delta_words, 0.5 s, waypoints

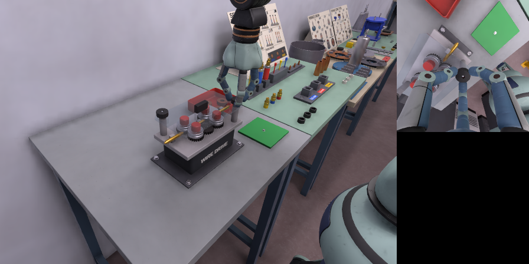R 110 305 575, 0 100 0, 85 0 -53, 25, tips 0 -20 147, 18 11 147, -18 10 147. Base. Camera 467, 2 59 81, 100 -3 0

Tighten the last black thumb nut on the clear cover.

R right 0 ccw 58 open 12t500494500i505502500m495503500 B500500500
